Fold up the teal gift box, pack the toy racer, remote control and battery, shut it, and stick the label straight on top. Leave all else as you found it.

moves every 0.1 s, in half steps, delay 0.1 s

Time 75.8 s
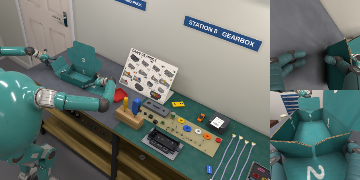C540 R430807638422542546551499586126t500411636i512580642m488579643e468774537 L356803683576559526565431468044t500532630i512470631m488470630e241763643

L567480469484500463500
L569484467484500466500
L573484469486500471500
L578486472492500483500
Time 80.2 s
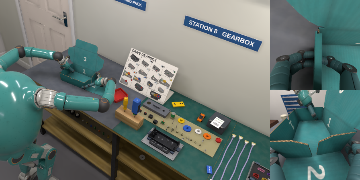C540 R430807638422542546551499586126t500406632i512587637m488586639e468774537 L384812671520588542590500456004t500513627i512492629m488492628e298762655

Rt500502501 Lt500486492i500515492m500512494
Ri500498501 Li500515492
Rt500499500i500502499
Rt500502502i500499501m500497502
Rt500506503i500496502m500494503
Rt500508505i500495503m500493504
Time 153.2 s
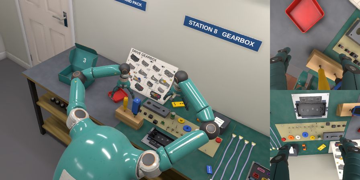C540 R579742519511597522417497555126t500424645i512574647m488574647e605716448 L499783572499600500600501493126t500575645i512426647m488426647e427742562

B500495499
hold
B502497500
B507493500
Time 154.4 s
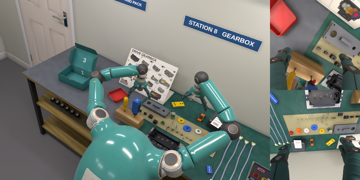C540 R609742521512597522417497556126t500424645i512574647m488574647e632716449 L530783575500600500600500491126t500575645i512426647m488426647e455742565

B532465496
B530467496
B527469497
B524473498
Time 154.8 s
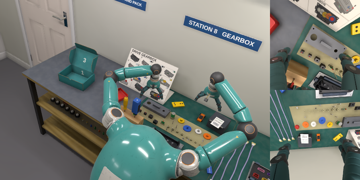C540 R632742523512597521418497557126t500424645i512574647m488574647e657716451 L554783578500600500600501490126t500575645i512426647m488426647e482742569

B520478498
B515484498
B509490499
B504495500
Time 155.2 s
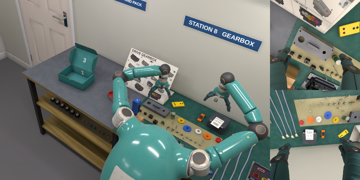C540 R643742524512597521418497558126t500424645i512574647m488574647e666716451 L564783579499600500599501490126t500575645i512426647m488426647e491742571

hold
hold
hold
hold
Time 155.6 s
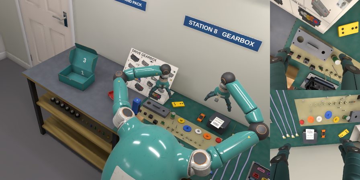C540 R643742524512597521418497558126t500424645i512574647m488574647e667716452 L565783579500600500599500490126t500575645i512426647m488426647e493742571

hold
R501532527496500501500t500507500i500493500m500493500 L535496502500526500500t500493500i500507500m500507500
R502568554491500505500t500513500i500488500m500488500 L571492504500554500500t500487500i500512500m500512500e568484504
R503592572487500507500i500489500m500489500 L595494503500568500500t500488500i500511500m500511500e590482502
R504596576489500505500t500509499i500489499m500490499 L602494502500570500500t500491500i500511500m500511500
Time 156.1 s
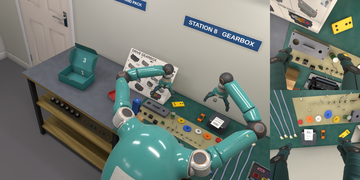C540 R643751531509598517418498558113t500434646i512564647m488564647e666721460 L574782580500600500594500465113t500566646i512435647m488435647e505740571

R501600579489500505500t500507500i500489500m500489500 L603502503500572500500t500493500i500511500m500511500
R501600579489500505500t500506500i500489500m500489500 L604506510501574499500t500495500i500511500m500511500
R501602579489500505500t500506500i500488500m500488500e458548574 L594522526501574499500t500495500i500504500m500504500
R503598578490500507500t500507500i500488500m500489500e451544573 L577532542501572499500t500494500i500504500m500504500
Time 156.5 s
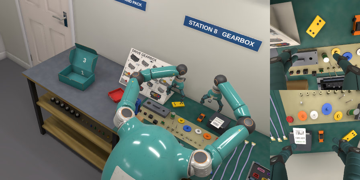C540 R644769546505599509419499558094t500442646i512553647m488553647e661729472 L594782581499600500568500426093t500558646i512447647m488447647e523741569

R500590572490500507500t500507500i500488500m500489500 L551544562501568499500t500499500i500502500m500502500
R500576561491500505500t500508500i500488500m500488500 L526548573501560499500t500492501i500511500m500511500
R499546537496500501500t500509500i500490500m500489500 L508534551501536499500t500497500i500502500m500501500
Rt500509500i500495500m500495500 L501512521t500496500i500502500m500502500
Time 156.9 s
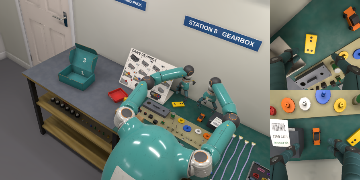C540 R644789561500600500419500558072t500450646i512539647m488540647e649739487 L606791592499600499524500403084t500553646i512452647m488452647e538744564

Rt500509500i500497500m500496500 Lt500500499i500496500m500497500
Rt500511500i500498500
Rt500506499i500493499m500493499
Rt500502500i500499500m500499500
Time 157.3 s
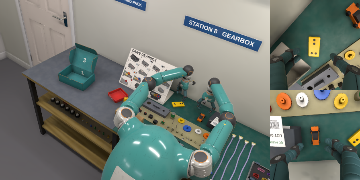C540 R644790563500600500419500558052t500463646i512533647m488533647e647740489 L606792595500600500519500402081t500550646i512451647m488452647e539744563

Rt500505499i500497499m500497499 L499500501
R499498501t500502500i500502500m500502500 L499500501
hold
hold
